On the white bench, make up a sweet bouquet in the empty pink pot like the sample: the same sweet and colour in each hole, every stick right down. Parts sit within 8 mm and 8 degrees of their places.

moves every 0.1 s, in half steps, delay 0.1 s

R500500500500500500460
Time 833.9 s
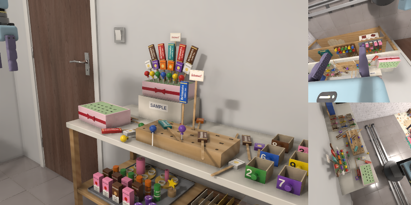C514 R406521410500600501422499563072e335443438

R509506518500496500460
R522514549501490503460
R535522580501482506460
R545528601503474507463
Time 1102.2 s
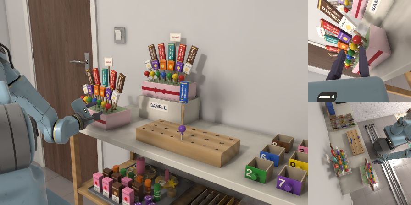C514 R445572501559489580547585476038e379512432

R482440473
R493452486
R499464494
R500482500
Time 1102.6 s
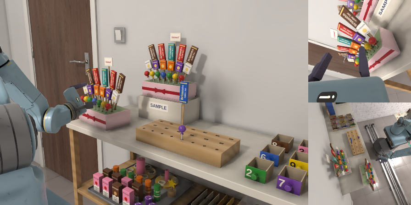C514 R443563498560489580547585476072e378501427

hold
hold
hold
hold
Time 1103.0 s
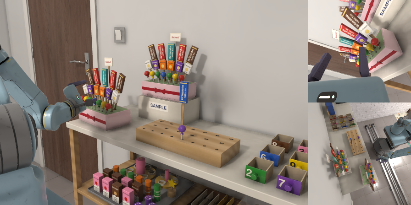C514 R443562498560489580547585476072e378501426

hold
hold
hold
hold
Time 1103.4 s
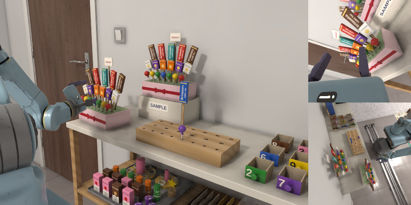C514 R443563498560489580547585476072e378501426

hold
hold
hold
hold
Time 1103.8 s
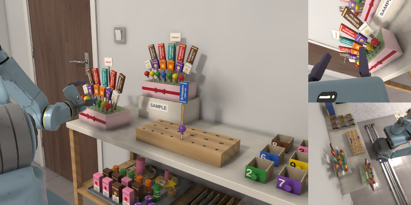C514 R443563498560489580547585476072e378501426

done
